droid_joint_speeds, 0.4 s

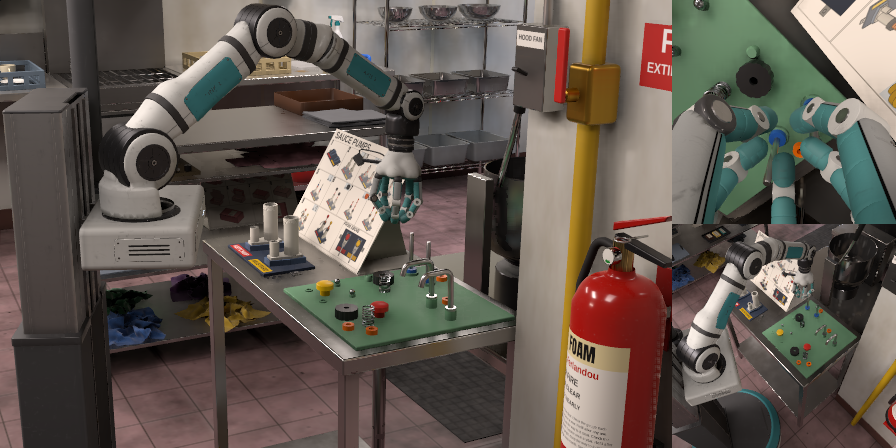R joints -33 47 75 -2 64 24, 585 333 154, -8 -8 -99, 98 17 -9, 26, tips 0 -22 146, 20 -6 146, 12 17 146, -13 17 146, -20 -6 147. Torso joints 744. Base. Camera 297 -1760 756, 7 96 -28, 100 -7 0

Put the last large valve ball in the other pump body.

[0.16, 0.67, -1.04, 0.00, 0.43, -0.06, 0.83, 0.000, 0.000, 0.000, 0.000, 0.000, 0.000, 0.000, 0.000, 0.000, 0.000, 0.000, 0.000, 0.000, 0.000, 0.000, 0.000, 0.000, 0.000, 0.000]
